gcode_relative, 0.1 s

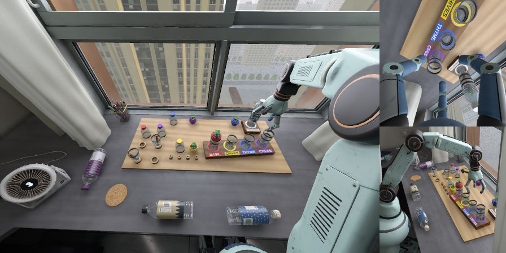R 496 -151 238, 0 -1 -100, 99 10 0, 72, tips 0 -44 147, 38 22 146, -38 22 146. Base. Camera 55 212 691, 67 1 -74, 2 -100 0

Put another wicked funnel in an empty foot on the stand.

G91 G1 X-3.4 Y23.2 Z0.4 A0.0 B0.0 C0.0 S72.6
